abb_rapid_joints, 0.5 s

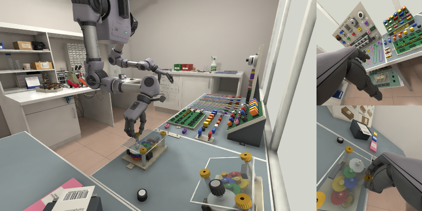R joints -8 -3 95 -36 -105 117, 289 -356 84, 1 0 -100, -51 -86 0, 18, tips 14 30 124, 22 63 125, 5 64 125, -12 43 55, -28 40 51. L joints -46 20 133 -4 -36 23, 290 320 190, 24 0 -97, -97 0 -24, 96, tips 15 12 123, 26 -105 124, 5 -106 125, -16 -106 122, -40 -102 103. Torso joints 575. Base. Camera 504 -867 391, -22 92 -31, 97 22 -1
T_ROB_R: MoveAbsJ [-8.5,-2.9,95.2,-35.5,-104.6,117.1], vmax, fine, tool0;
T_ROB_R: g_MoveTo 17.8;
T_ROB_R: Set_thumb [14.0,30.3,123.5];
T_ROB_R: Set_index [21.8,62.6,125.1];
T_ROB_R: Set_middle [5.0,63.6,125.0];
T_ROB_R: Set_ring [-11.8,42.7,55.3];
T_ROB_R: Set_little [-27.8,40.4,50.7];
T_ROB_L: MoveAbsJ [-46.3,20.3,132.6,-4.2,-35.8,23.3], vmax, fine, tool0;
T_ROB_L: g_MoveTo 96.0;
T_ROB_L: Set_thumb [15.0,12.0,123.1];
T_ROB_L: Set_index [25.9,-105.4,124.4];
T_ROB_L: Set_middle [5.0,-106.2,125.3];
T_ROB_L: Set_ring [-16.1,-106.3,121.7];
T_ROB_L: Set_little [-39.7,-102.0,103.2];
Set_torso [575.0];
Set_base [0.0,0.0,0.0];

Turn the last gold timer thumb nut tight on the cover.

T_ROB_R: MoveAbsJ [-5.6,-1.5,93.1,-31.3,-110.7,125.1], vmax, fine, tool0;
T_ROB_R: g_MoveTo 3.2;
T_ROB_R: Set_thumb [17.9,41.2,120.6];
T_ROB_R: Set_index [21.8,56.5,123.1];
T_ROB_R: Set_middle [5.0,57.6,123.0];
T_ROB_R: Set_ring [-11.6,42.5,55.8];
T_ROB_R: Set_little [-27.4,39.7,51.4];
T_ROB_L: MoveAbsJ [-46.2,20.2,132.6,-4.0,-35.9,23.0], vmax, fine, tool0;
Set_base [0.1,0.0,0.0];
